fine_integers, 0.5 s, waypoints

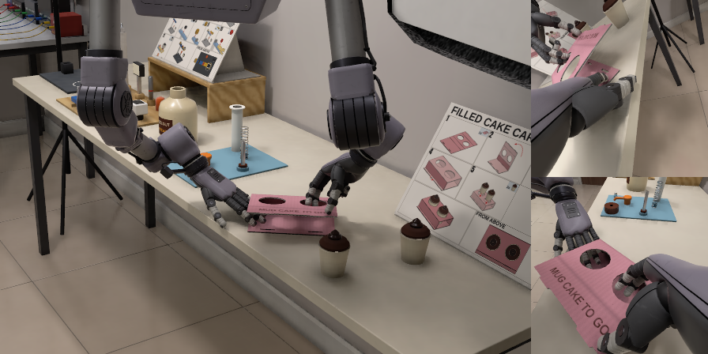R 163 -208 72, -45 27 -85, 77 60 -22, 68, tips 15 5 125, 24 88 126, 5 88 125, -11 40 66, -27 38 60. L 179 38 -23, 0 -6 -100, 15 99 -6, 50, tips 69 -87 86, 31 -146 93, 5 -158 96, -21 -148 93, -45 -125 82. Base. Camera -1363 -462 759, 90 23 -38, 26 -97 3
16277,-20807,7238,-12079,-22938,-381,6774,1527,489,12477,2420,8764,12561,500,8762,12520,-1129,3999,6618,-2708,3783,5992,17872,3755,-2256,2309,31242,-900,4990,6910,-8728,8628,3066,-14603,9340,500,-15833,9584,-2054,-14846,9306,-4494,-12487,8184,0,0,0

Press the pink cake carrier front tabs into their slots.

15050,-21027,5307,-12493,-23101,3380,5560,1509,1108,12459,2397,8118,12559,500,7969,12523,-1132,4017,6683,-2710,3785,6017,17758,4266,-3185,2315,31300,408,3498,6943,-8694,8662,3066,-14247,9786,500,-13021,12197,-2045,-14853,9349,-4626,-12975,7175,-11,3,0
